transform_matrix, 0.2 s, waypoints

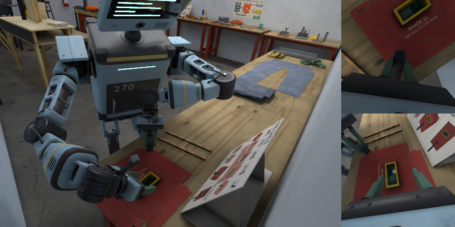R 557 -119 913, -31 70 -65, 92 40 0, 75. L 355 -14 888, 29 -11 -95, -39 -92 -1, 27. Base. Camera 991 -276 1468, -75 41 -52, 44 89 7
right matrix: -0.255 0.917 -0.308 0.557 0.593 0.400 0.699 -0.119 0.764 -0.004 -0.646 0.913; gripper: 0.075
left matrix: 0.874 -0.392 0.287 0.355 -0.375 -0.920 -0.114 -0.014 0.308 -0.008 -0.951 0.888; gripper: 0.027
base: 0.000 0.000 0.000

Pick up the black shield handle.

right matrix: -0.256 0.917 -0.307 0.557 0.593 0.400 0.699 -0.119 0.764 -0.003 -0.646 0.913
left matrix: 0.922 -0.235 0.308 0.359 -0.224 -0.972 -0.071 -0.035 0.316 -0.004 -0.949 0.886; gripper: 0.000
